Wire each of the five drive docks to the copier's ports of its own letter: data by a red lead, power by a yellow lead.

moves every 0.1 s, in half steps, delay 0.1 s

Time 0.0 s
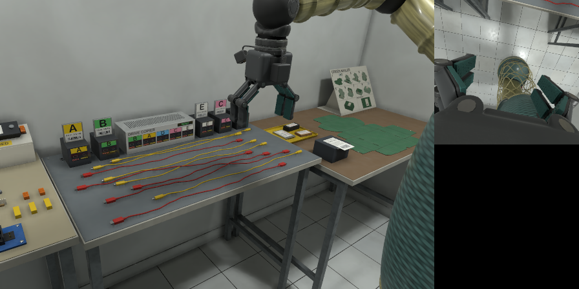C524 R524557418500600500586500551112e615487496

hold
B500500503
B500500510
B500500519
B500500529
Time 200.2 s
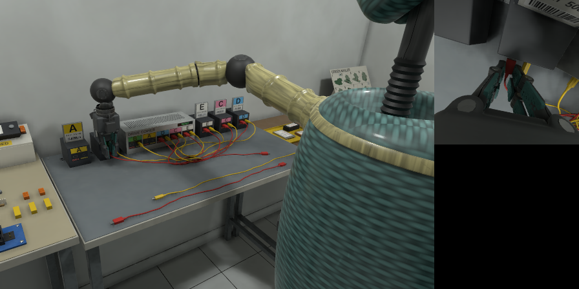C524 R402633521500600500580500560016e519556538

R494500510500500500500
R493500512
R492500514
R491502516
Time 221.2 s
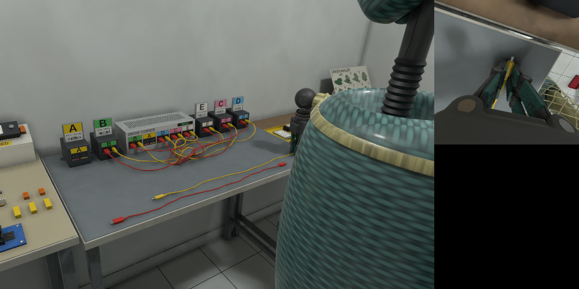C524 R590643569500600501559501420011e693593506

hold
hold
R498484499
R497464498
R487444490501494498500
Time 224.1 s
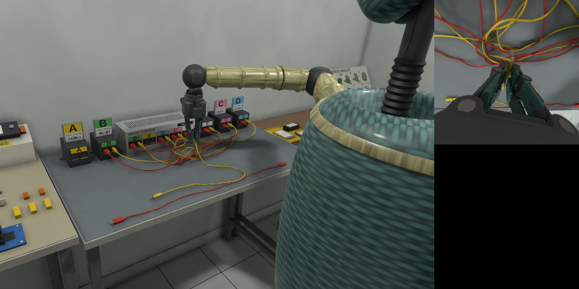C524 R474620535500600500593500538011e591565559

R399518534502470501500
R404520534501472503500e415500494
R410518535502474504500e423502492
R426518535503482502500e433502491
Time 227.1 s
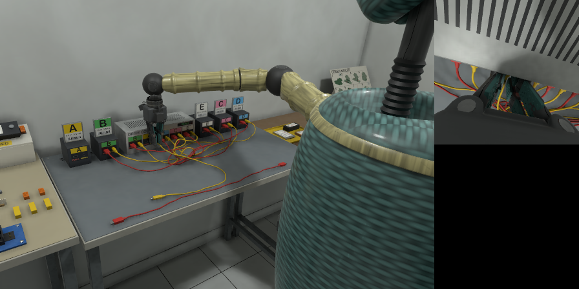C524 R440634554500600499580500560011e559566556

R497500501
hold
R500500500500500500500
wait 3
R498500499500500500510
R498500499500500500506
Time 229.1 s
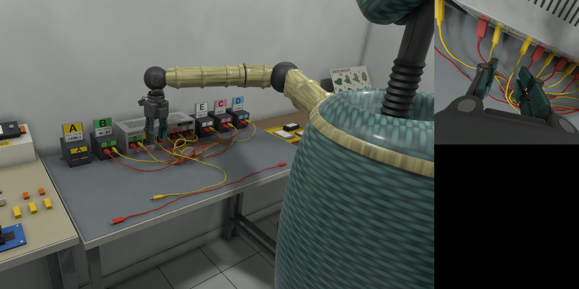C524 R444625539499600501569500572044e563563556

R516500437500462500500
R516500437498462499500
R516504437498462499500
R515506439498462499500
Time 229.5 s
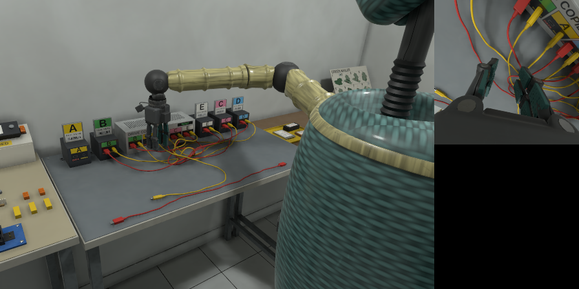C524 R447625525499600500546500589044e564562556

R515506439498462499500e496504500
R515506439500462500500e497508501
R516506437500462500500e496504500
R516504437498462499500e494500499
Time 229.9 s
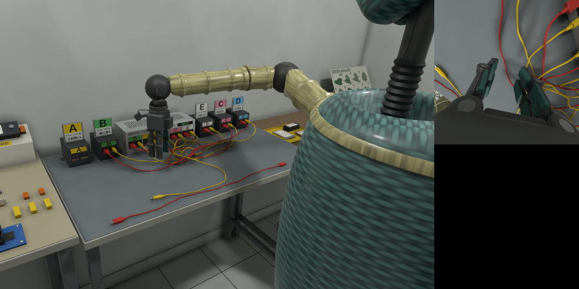C524 R451627512498600500519500598044e563563556

R515504439498462499500e489504498
R515506439500462500500
R515506439500462500500
R516508437498462499500
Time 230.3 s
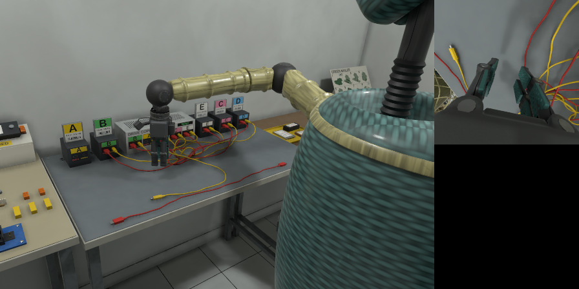C524 R454628499499600500490500599044e560563556

R515506439498462499500
R516506437498462499500e481504496
R516504437500464500500e478506494
R515506439500462500500e477506496
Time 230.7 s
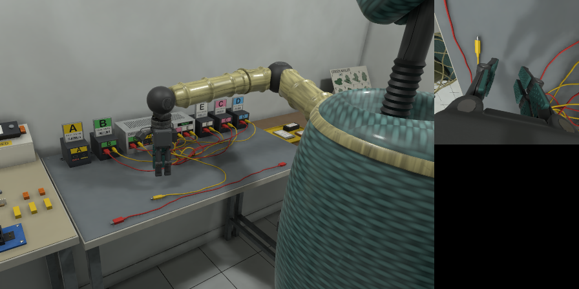C524 R457629486499600499462500592044e556563554

R516506442498462499500
R514506448498472499500
R511506458500484500500
R504500477500492500500
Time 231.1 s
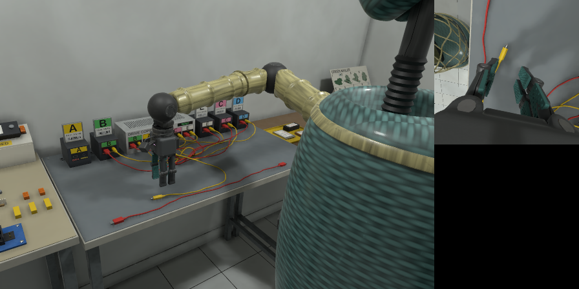C524 R461631474499600499441500581044e551563553

R502500492
hold
hold
R496510495500512500477
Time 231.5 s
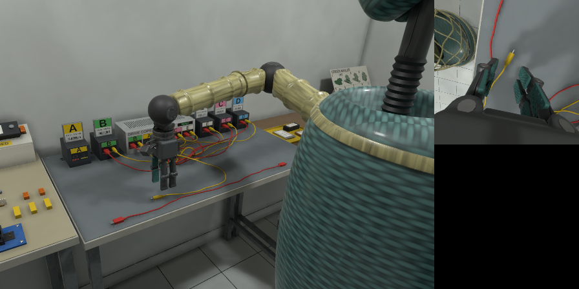C524 R461631472499600499439500579044e550563553

R493522491500524500500
R493530491500524500500
R495532493500518500500
R498534496500510500500e490518497
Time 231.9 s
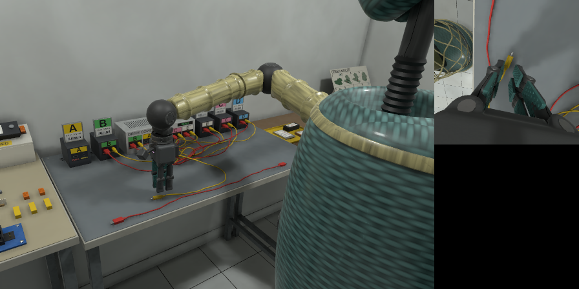C524 R460636471499600499451501587021e547565552

R498532499e497520501
R500526500e497516498
R501518498
hold
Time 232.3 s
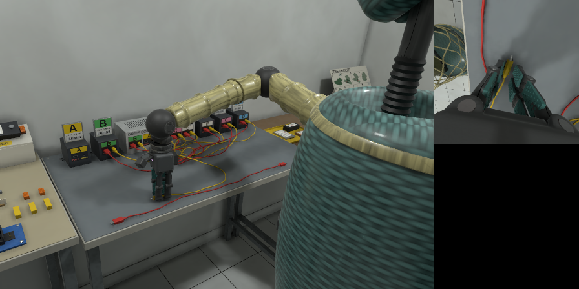C524 R460643470500600499454501589021e547568552

R499502497500500500479
hold
hold
hold
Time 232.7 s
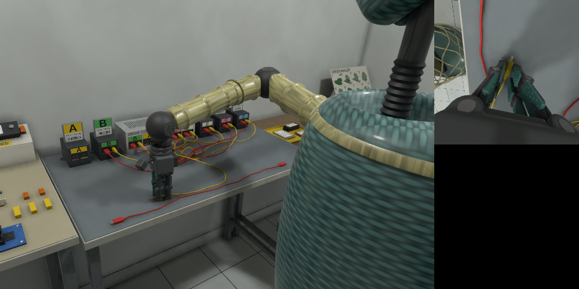C524 R459643470500600499454500589011e547568552

hold
hold
R501482498
R498462499500502500500
R488446505500510500500
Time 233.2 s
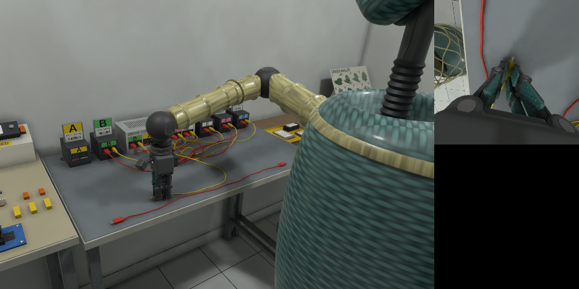C524 R460640470499600499454501589011e547566552

R475444511500520500500e497482498
R459456518500528500500
R445474526500534500500
R437484528500538500500
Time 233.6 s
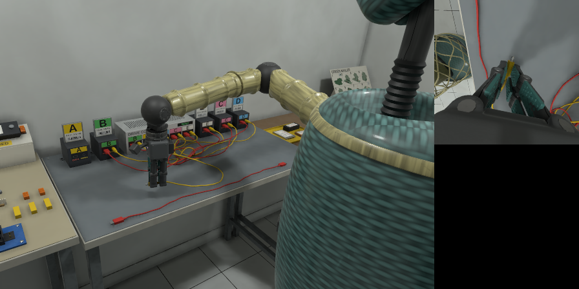C524 R453630473499600499469501595011e544562551

R437492528502538501500e469496486
R437494528502538501500e469500486
R437496528502538501500e467500485
R437494528502538501500e467496485
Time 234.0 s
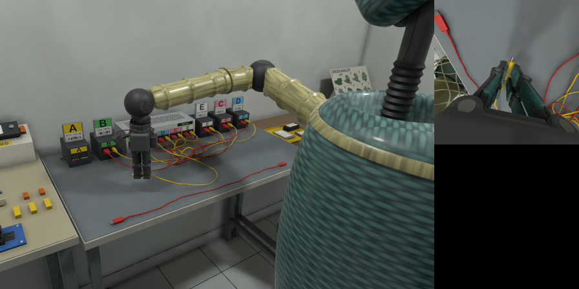C524 R439628480500600499498501600011e537561548

R437496528502536501500e467496485
R437496528502536501500e465500484
R437498528501538503500e468498484
R435498527501538503500e464500481
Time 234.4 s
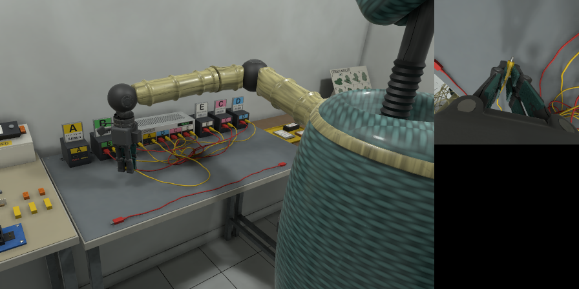C524 R425627486500600500526500597011e530561544

R437494528502538501500e461502479
R437494528502538501500
R437496528502536501500
R437496528502536501500e461500475
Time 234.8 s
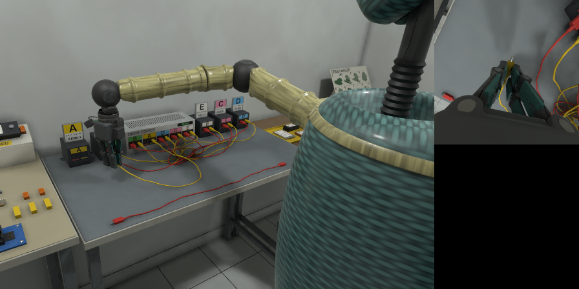C524 R412627492500600500552500585011e521560539

R437496528502538501500e458504473
R437498528501538503500e458502473
R439496529501536503500e461500472
R443502534502526501500e465506473
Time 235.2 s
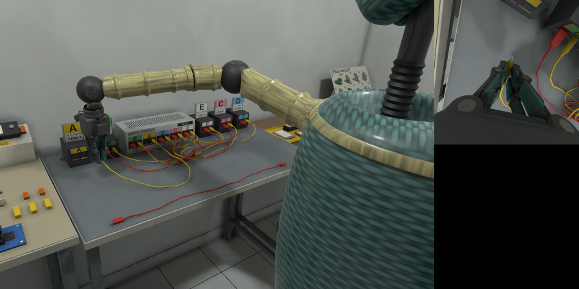C524 R398626499500600500574500567011e512561533

R448508537502514501500e464512474
R458520536
R473530530
R486532520
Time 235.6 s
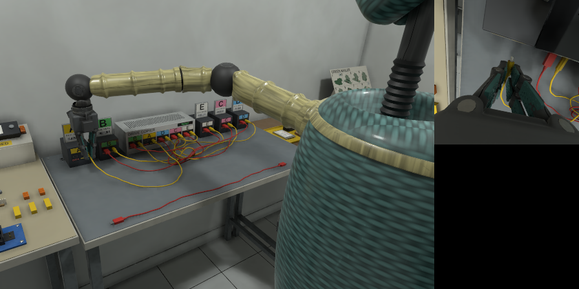C524 R388629507500600500580500560011e505564528

R494526510
R499514502
R501504498
hold
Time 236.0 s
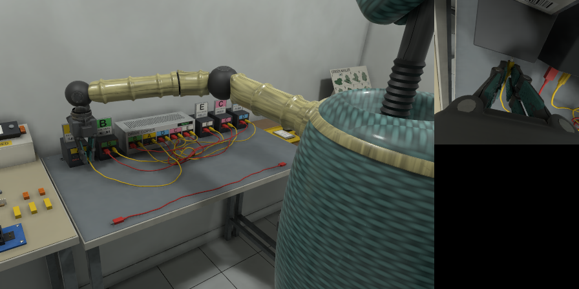C524 R386634509499600501580500560011e505565528

hold
R500500500
R499500502
R498500503
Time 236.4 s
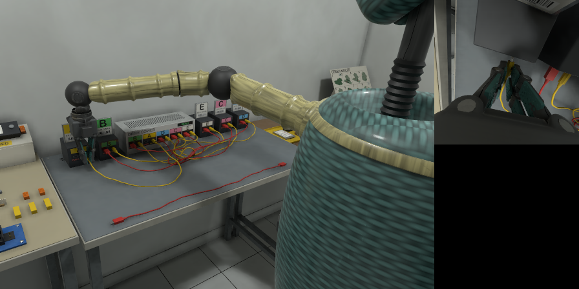C524 R386634509499600501580500560011e505565528

R496498507
R493498508
R494498506
R494500506
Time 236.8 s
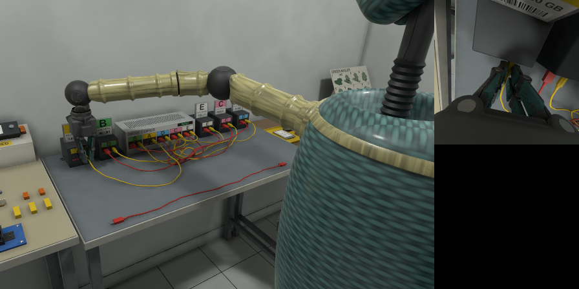C524 R385634510499600500580500560011e504565527

R492500509
R492498509
R491500511
R490500513e495508497
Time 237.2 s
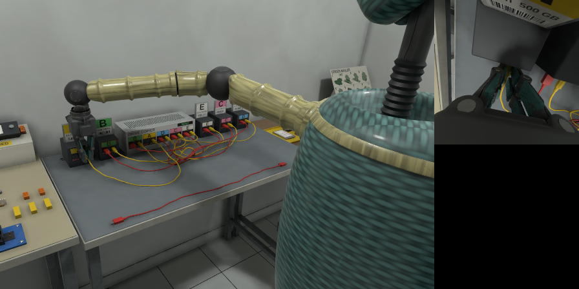C524 R384634512500600500580500560011e503565527

R491500511
R487500513
R485500517
R499502502502500501500
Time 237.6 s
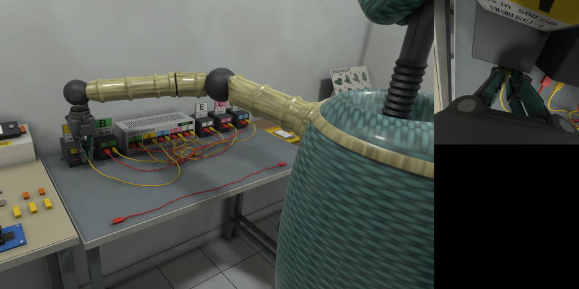C524 R384634512501600499580500560011e502567526

R500500500
hold
hold
R497500501
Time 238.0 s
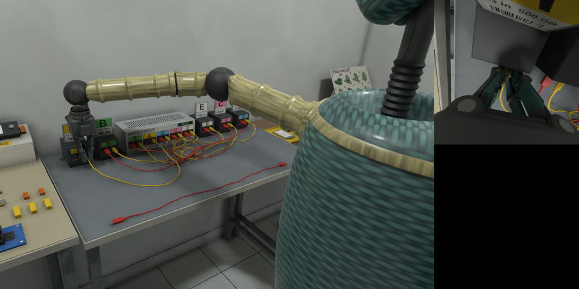C524 R384634512500600500580500560011e503566526

hold
R500500500
hold
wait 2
R500500500500500500510
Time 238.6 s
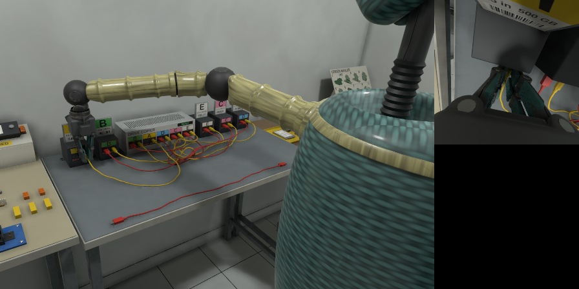C524 R384634512500600500580500560011e503566526

R500500500500500500506
hold
hold
R501496498
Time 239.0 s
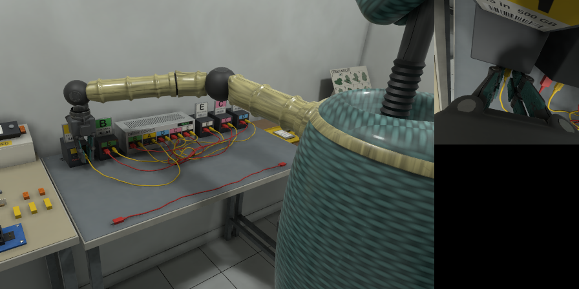C524 R384634512500600500580500560017e503566526

R499480497501500503500
R504464498
R520458498
R538464502500500500527e535484527
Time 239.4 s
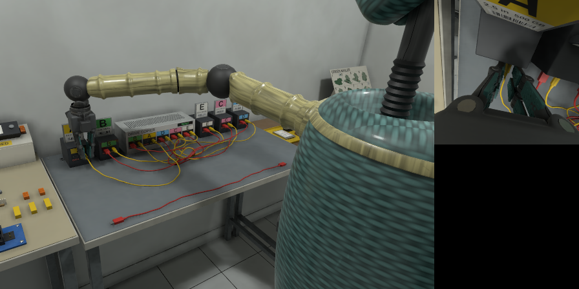C524 R386628511499600501580501560017e505562528

R567478509e559490546
R591492514500504500500e579492558
R605496515498514499500e590492560
R609496513498524499500e597492557
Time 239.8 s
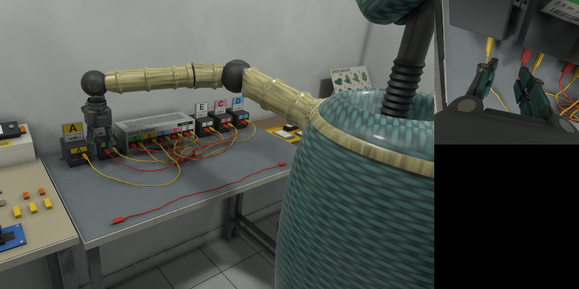C524 R404625514498600501583501556044e522560540

R609496513499530497500e595496551
R609498515499530497500e600498547
R609498515498530499500e600498543
R610500514498530499500e601502538
